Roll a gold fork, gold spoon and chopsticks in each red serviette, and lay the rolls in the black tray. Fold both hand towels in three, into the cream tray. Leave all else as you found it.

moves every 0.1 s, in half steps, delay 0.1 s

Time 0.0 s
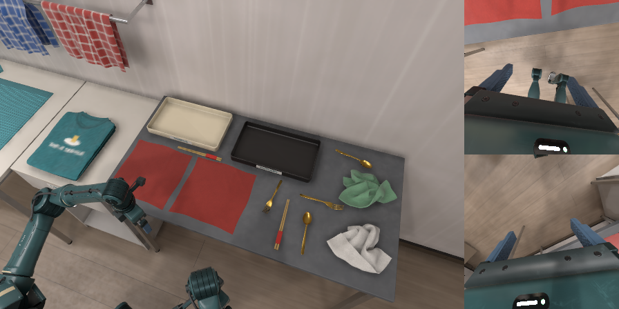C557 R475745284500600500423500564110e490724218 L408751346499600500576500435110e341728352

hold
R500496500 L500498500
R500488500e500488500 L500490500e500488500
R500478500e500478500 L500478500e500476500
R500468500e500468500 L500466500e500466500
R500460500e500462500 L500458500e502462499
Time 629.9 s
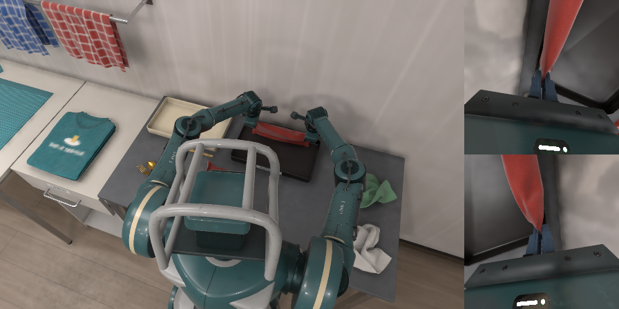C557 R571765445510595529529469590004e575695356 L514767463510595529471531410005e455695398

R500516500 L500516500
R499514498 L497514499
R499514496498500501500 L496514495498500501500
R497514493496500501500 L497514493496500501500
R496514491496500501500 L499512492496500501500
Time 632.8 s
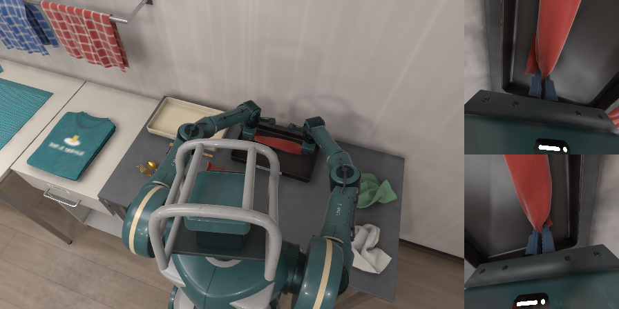C557 R567778434504599514531486594005e574701356 L510779453504599514469514406005e456702396

R500502500
R499502498500500500506 L500504500500500500505
R500502500
R500502500500500500497
R500502500500500500493
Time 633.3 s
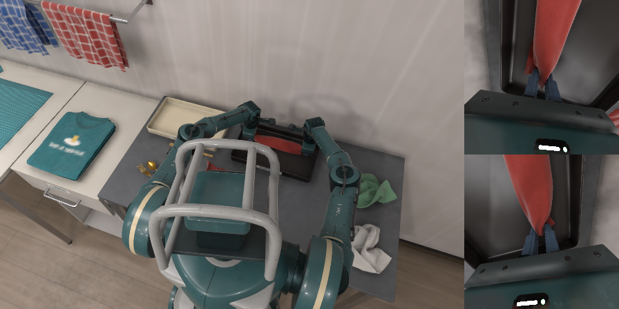C557 R567779434504599514531486594011e574702356 L510780453504599514469514406014e456702396

R500500500
R500500500500500500508
hold
hold
hold
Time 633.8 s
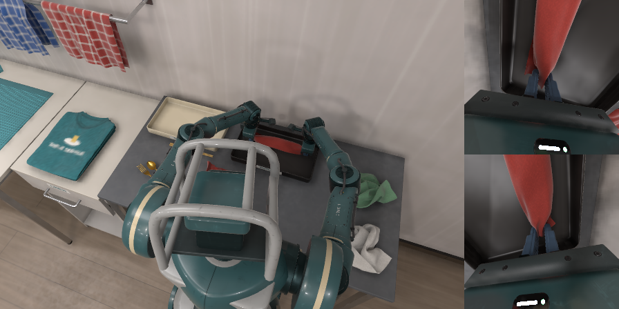C557 R567779434504599514531486594014e574702356 L510780453504599514469514406014e456702396

hold
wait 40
R502500499500500500508 L500500500500500500508
L498500501
hold
hold
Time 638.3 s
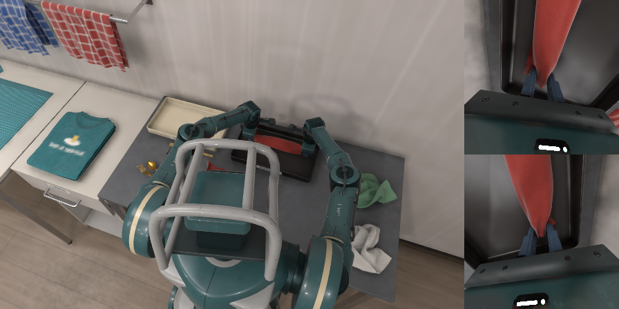C557 R567779434504599514531486594022e574702355 L510780453504599514469514406022e456702396

hold
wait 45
R500500500500500500509 L500500500500500500509
R502500499 L498500501
R504500499500500500512 L496500501500500500511
R504500499 L496500501
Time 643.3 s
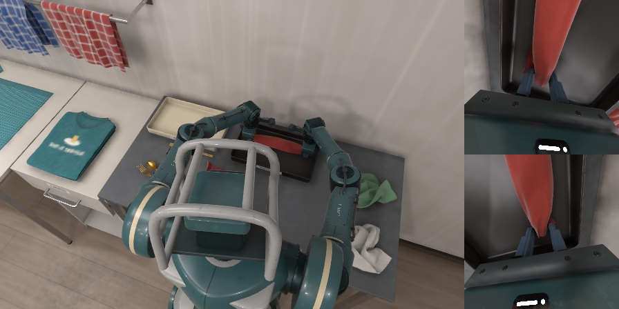C557 R568779434504599514531486594035e574702355 L510780453504599514469514406035e456702396

R504498499 L496498501
R506492498 L496494501
R506486498 L494486502e493486505
R506480498 L494480500e492482507
R506476498500500500503 L494476500500500500503e487478505
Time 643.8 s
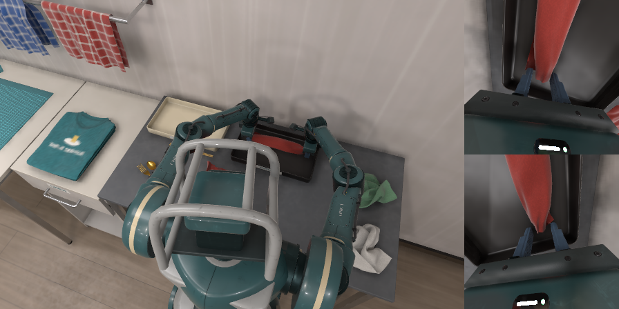C557 R569777434504599514531486594036e576701355 L509777454504599514469514406036e454701397

R506470498 L494472502e487482505
R506470498 L493470503e487480505
R506470498 L494468502e486480503
R504472499 L496470501
R504478499 L496478501
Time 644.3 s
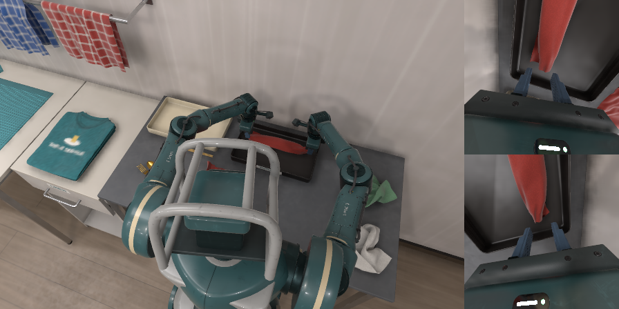C557 R570769433505599514531486594039e579695354 L507770454505599514469514406039e451695398

R504484500 L496486501
L498494501
hold
hold
R494482490496488500497 L498480484496488500497
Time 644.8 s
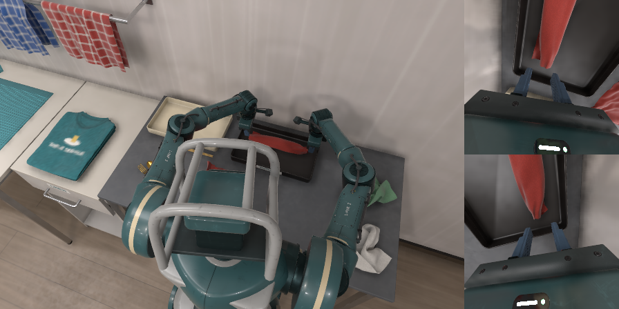C557 R571766433504599514531486594039e581694353 L507767455504599514469514406039e449693399

R489462478493476498500 L495460470493476498493
R485448474493472498496 L491446461493472498500
R484448470491472499494 L491444456493472498500
R482458471492472501500 L491454454493470498500
R483470474494472500500 L491468450491470499500e472468500
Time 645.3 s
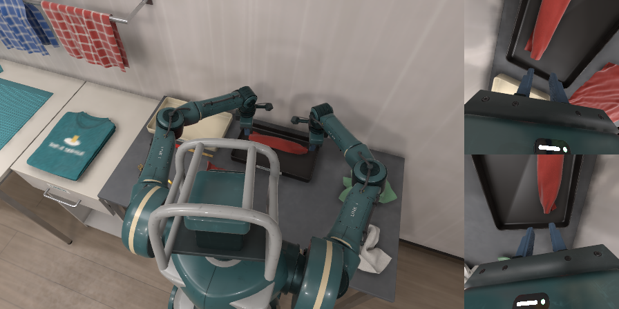C557 R568755427503600509509491599030e585687351 L505755446503599509491510401032e442686400

R482486477494470500500e507480495 L494484446494470500500
R480496482496468500500e503484497 L495496444496468500500
R476502484496468500500e502498499 L496504439496468500500
R474506484496468500500 L498506434496468500500
R473508487497466499500 L500508429496466500500
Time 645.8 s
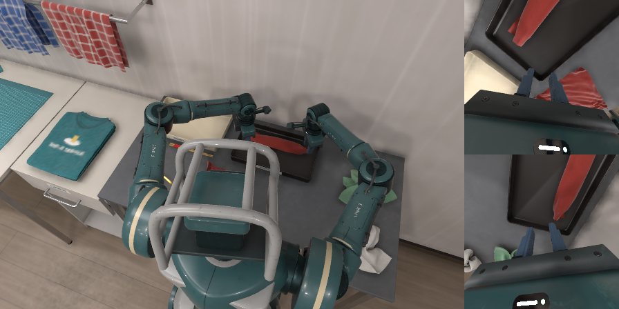C557 R562752421502600505479495598030e588683349 L503752430502600506521505402032e435680400

R471508488497464499500 L501510426496464500500
R468508489497464499500 L502510424496464500500
R466510490497466499500 L503510421496464500500
R466512490496466500500 L505510421497464499500
R467512492496466500500 L505512421497464499500
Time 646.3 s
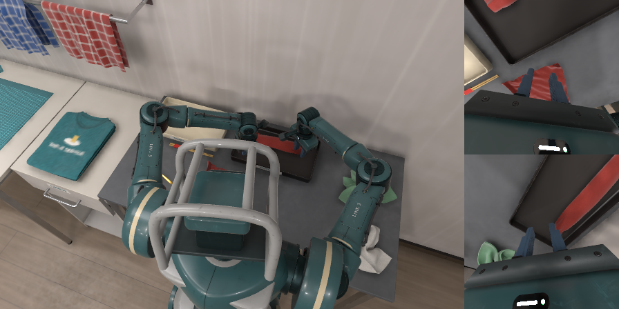C557 R554755418501600503448498585030e587684350 L504755409501600503552503415032e432679399

R465512492498464501500 L507512420496464500500e511494500
R465512492498464501500 L506512422496466500500
R467510493498466501500 L506512422498466501500
R470510495498468501500 L505512425498466501500
R470510495498468501500 L507510431497466499500
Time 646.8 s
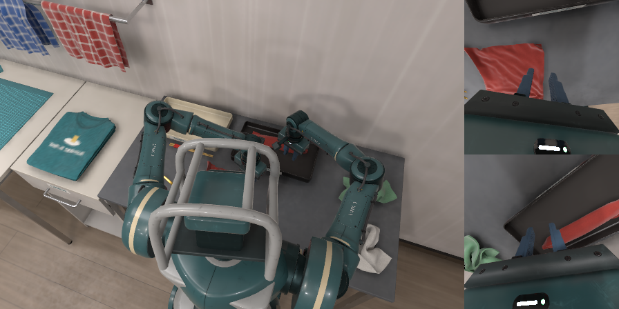C557 R545758416500600501423499564030e583686352 L506758388500600502577501436032e435678400

R471510496499468498500 L507510435497468499500
R475508497499470498500 L505510442498470501500e525498499
R477508496498472501500 L504508449498472501500
R481506497498474501500 L504506455498474501500
R486504497500478500500 L503504464498476501500
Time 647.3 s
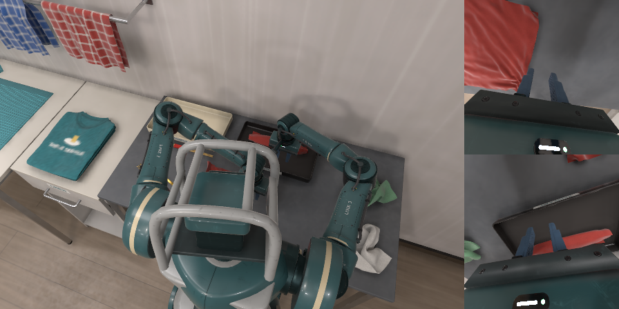C557 R538760414500600500408500539030e580688354 L508760372500600501592500461032e442679399

R490504497500486500500 L502504478500486500500
hold
hold
hold
B498502500
B492507500
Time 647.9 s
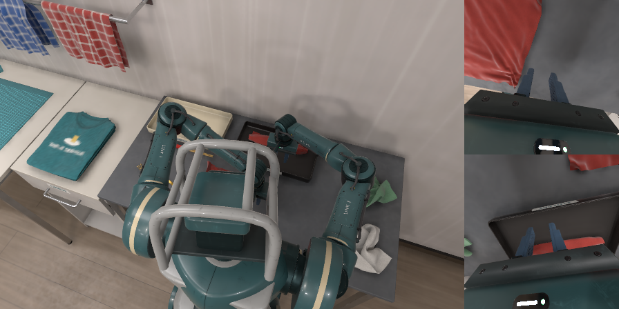C557 R536761414500600500405500531030e579689354 L508761368500600501595500469032e445680399

B483515500
B476523500
B470528500
B468531501
L500500500500498500500 B469530501
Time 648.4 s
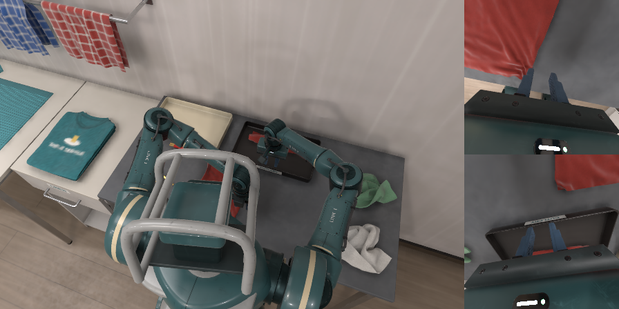C557 R524761408500600500405500531030e567689348 L496761361500600500595500469032e433680393

B472527500
B477522500
B484515500
B493506500
hold
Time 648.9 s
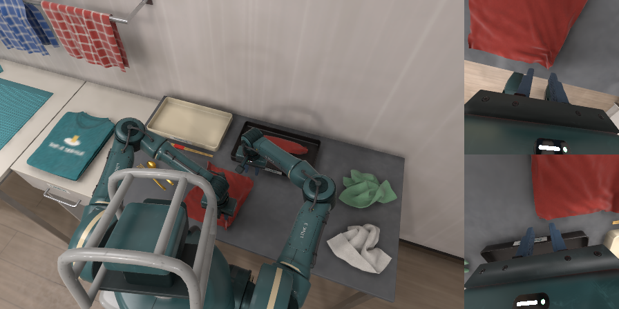C557 R506761399501600500405500531030e550689340 L479761352500600501595500470032e415680384

hold
hold
hold
hold
L500500500
